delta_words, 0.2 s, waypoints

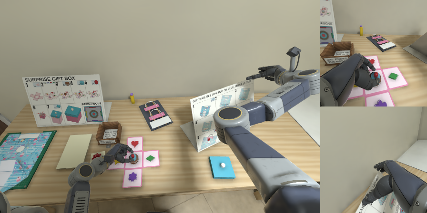R 459 378 575, -50 57 65, 79 0 61, 96, tips 15 -12 123, 21 106 124, 4 106 125, -13 107 122, -28 104 102. L -142 658 294, 67 74 10, 15 0 -99, 13, tips 15 -27 124, 15 -67 125, 6 -44 74, -10 -40 65, -21 -38 59. Base. Camera 1471, 0 73 69, 100 0 0

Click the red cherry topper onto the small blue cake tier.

R right 0t500500500i500500500 L right 1 up 13 tipleft 1 close 1t500498500i500503500m500500500l500499501 B500500500
